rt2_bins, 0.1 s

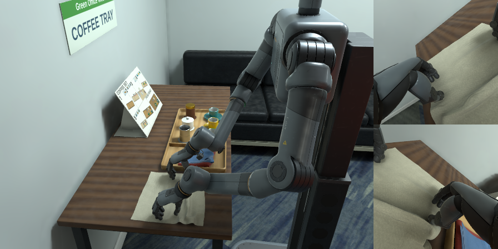R 477 -9 23, 0 5 -100, 100 3 0, 31, tips 17 23 123, 26 70 124, 6 70 125, -15 71 121. L 476 203 22, 0 -6 -100, -100 -4 0, 36, tips 17 -21 124, 26 -73 125, 6 -73 124, -15 -73 121. Base. Camera 260 1018 868, 15 -86 -49, -99 -16 -2

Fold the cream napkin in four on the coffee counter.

0 128 128 127 128 128 128 174 128 128 128 128 128 128 128 128 128 128 128 128 128 128 127 128 128 128 160 128 128 128 128 128 128 128 128 128 128 128 128 128 128 128
